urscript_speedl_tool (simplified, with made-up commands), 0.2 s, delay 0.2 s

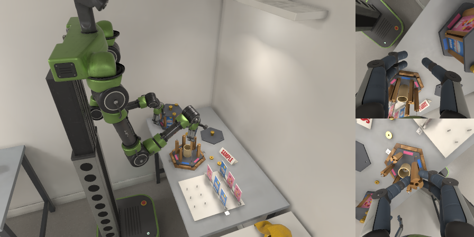R 100 923 1034, -1 100 1, -41 0 -91, 14, tips 0 -15 144, 12 16 145, -12 17 146. L -124 1007 1298, 0 100 0, 58 0 81, 29, tips 0 24 145, 12 -23 147, -12 -23 147. Base. Camera 2020, 0 60 80, 100 -1 0

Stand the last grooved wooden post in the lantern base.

right: speedl(in_tool([-0.002, -0.003, 0.013, 0.01, -0.01, 0.00]), a=5)
right: rq_move(255)
right: set_thumb([0.000, 0.000, 0.000])
right: set_index([0.000, 0.000, 0.000])
right: set_middle([0.000, 0.000, 0.000])
left: speedl(in_tool([0.000, 0.000, 0.000, 0.00, 0.00, 0.00]), a=5)
left: rq_move(196)
left: set_thumb([0.000, 0.000, 0.000])
left: set_index([0.000, 0.000, 0.000])
left: set_middle([0.000, 0.000, 0.000])
set_base([0.000, 0.000, 0.00])
